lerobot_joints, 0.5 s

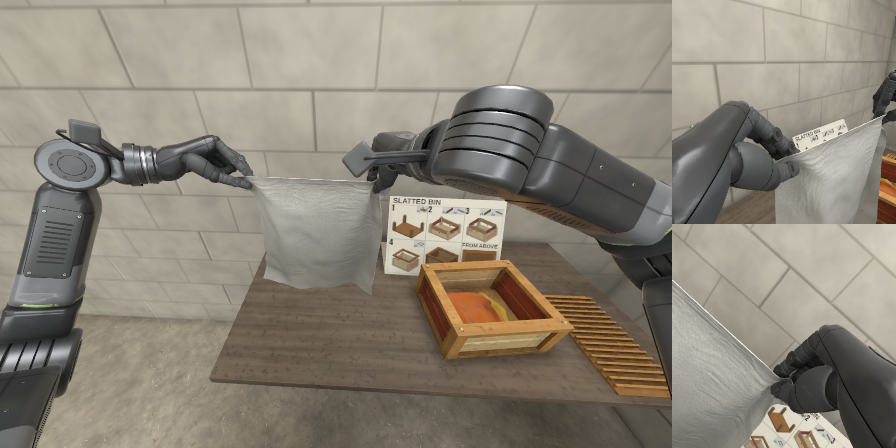R joints 99 34 -63 123 50 -92 67, 454 -50 494, 46 12 -88, 85 22 48, 0, tips 16 42 124, 24 51 126, 3 45 124, -10 43 56, -22 42 51. L joints 51 46 -7 106 96 -69 23, 467 193 493, 8 -78 -62, -82 30 -48, 0, tips 16 -37 126, 25 -49 126, 7 -49 126, -10 -41 60, -22 -41 54. Torso joints 364. Base. Head 3 35. Camera 82 6 673, 81 4 -58, 5 -100 0
{"right_j1.pos": 98.7, "right_j2.pos": 33.6, "right_j3.pos": -62.8, "right_j4.pos": 123.4, "right_j5.pos": 50.4, "right_j6.pos": -91.9, "right_j7.pos": 66.6, "right_grip.pos": 0, "right_thumb_x.pos": 16.0, "right_thumb_y.pos": 42.2, "right_thumb_z.pos": 124.2, "right_index_x.pos": 24.4, "right_index_y.pos": 51.0, "right_index_z.pos": 126.0, "right_middle_x.pos": 2.9, "right_middle_y.pos": 44.8, "right_middle_z.pos": 124.4, "right_ring_x.pos": -10.0, "right_ring_y.pos": 43.1, "right_ring_z.pos": 55.7, "right_little_x.pos": -21.9, "right_little_y.pos": 41.8, "right_little_z.pos": 50.9, "left_j1.pos": 50.9, "left_j2.pos": 46.0, "left_j3.pos": -7.1, "left_j4.pos": 106.4, "left_j5.pos": 95.9, "left_j6.pos": -69.1, "left_j7.pos": 22.8, "left_grip.pos": 0, "left_thumb_x.pos": 16.0, "left_thumb_y.pos": -37.2, "left_thumb_z.pos": 125.6, "left_index_x.pos": 25.2, "left_index_y.pos": -49.5, "left_index_z.pos": 125.5, "left_middle_x.pos": 6.7, "left_middle_y.pos": -48.8, "left_middle_z.pos": 126.2, "left_ring_x.pos": -9.8, "left_ring_y.pos": -41.2, "left_ring_z.pos": 59.8, "left_little_x.pos": -21.6, "left_little_y.pos": -40.5, "left_little_z.pos": 54.1, "t1.pos": 364.3, "forward.pos": 0.0, "left.pos": 0.0, "turn_left.pos": 0.0, "pan.pos": 2.9, "tilt.pos": 35.4}

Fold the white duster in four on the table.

{"right_j1.pos": 98.7, "right_j2.pos": 33.7, "right_j3.pos": -62.7, "right_j4.pos": 123.4, "right_j5.pos": 50.4, "right_j6.pos": -91.9, "right_j7.pos": 66.6, "right_grip.pos": 0, "right_thumb_x.pos": 17.3, "right_thumb_y.pos": 61.8, "right_thumb_z.pos": 115.6, "right_index_x.pos": 20.6, "right_index_y.pos": 38.8, "right_index_z.pos": 120.5, "right_middle_x.pos": 4.5, "right_middle_y.pos": 37.4, "right_middle_z.pos": 119.5, "right_ring_x.pos": -10.0, "right_ring_y.pos": 42.7, "right_ring_z.pos": 55.7, "right_little_x.pos": -21.5, "right_little_y.pos": 41.7, "right_little_z.pos": 51.1, "left_j1.pos": 50.7, "left_j2.pos": 45.9, "left_j3.pos": -6.9, "left_j4.pos": 106.1, "left_j5.pos": 96.3, "left_j6.pos": -69.1, "left_j7.pos": 22.7, "left_grip.pos": 0, "left_thumb_x.pos": 15.7, "left_thumb_y.pos": -46.8, "left_thumb_z.pos": 122.7, "left_index_x.pos": 22.5, "left_index_y.pos": -43.9, "left_index_z.pos": 123.2, "left_middle_x.pos": 6.1, "left_middle_y.pos": -43.6, "left_middle_z.pos": 124.1, "left_ring_x.pos": -9.9, "left_ring_y.pos": -41.1, "left_ring_z.pos": 59.9, "left_little_x.pos": -20.7, "left_little_y.pos": -40.5, "left_little_z.pos": 53.5, "t1.pos": 364.3, "forward.pos": 0.0, "left.pos": 0.0, "turn_left.pos": 0.0, "pan.pos": 3.0, "tilt.pos": 35.4}
